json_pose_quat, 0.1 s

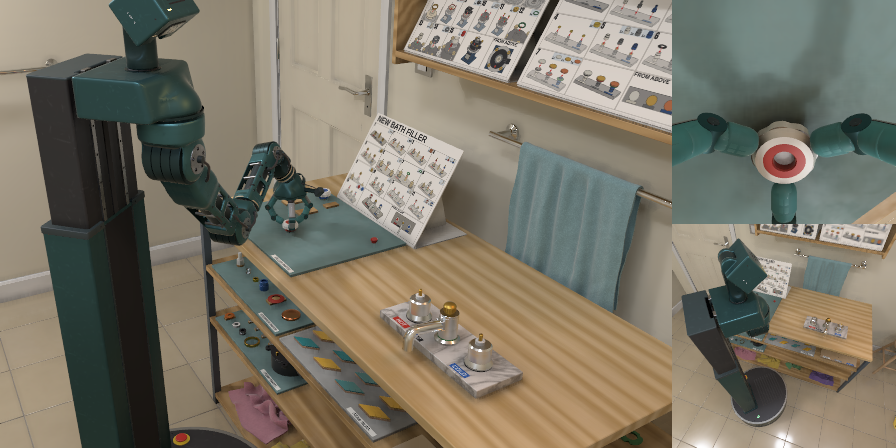R 147 528 28, 0 0 -100, -60 -80 0, 40, tips 0 -28 136, 24 14 136, -24 14 136. Base. Camera 735 -1223 899, -23 88 -42, 97 26 1
{"arm": {"position": [0.147, 0.528, 0.028], "rotation": [0.001, -0.949, 0.315, 0.000], "gripper": 0.040, "thumb": [0.000, -0.028, 0.136], "index": [0.024, 0.014, 0.136], "middle": [-0.024, 0.014, 0.136]}, "base": [0.000, 0.000, 0.000]}

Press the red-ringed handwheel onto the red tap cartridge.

{"arm": {"position": [0.147, 0.528, 0.043], "gripper": 0.025, "thumb": [0.000, -0.024, 0.135], "index": [0.019, 0.011, 0.134], "middle": [-0.020, 0.011, 0.134]}}
